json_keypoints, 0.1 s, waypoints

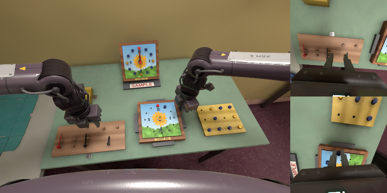R 447 -171 75, 0 0 -100, -95 -30 0, 13. L 353 216 111, 0 0 -100, 10 -99 0, 32. Base. Head 0 56. Camera 127 0 659, 56 0 -83, 0 -100 0
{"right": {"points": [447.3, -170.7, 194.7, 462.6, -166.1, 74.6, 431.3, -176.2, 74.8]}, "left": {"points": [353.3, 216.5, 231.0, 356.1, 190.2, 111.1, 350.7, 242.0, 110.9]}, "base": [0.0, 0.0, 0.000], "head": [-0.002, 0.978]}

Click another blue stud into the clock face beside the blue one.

{"right": {"points": [453.1, -150.8, 194.3, 462.9, -147.4, 74.3, 443.9, -153.5, 74.2]}, "left": {"points": [352.8, 215.8, 231.5, 355.7, 189.5, 111.6, 350.4, 241.3, 111.4]}}
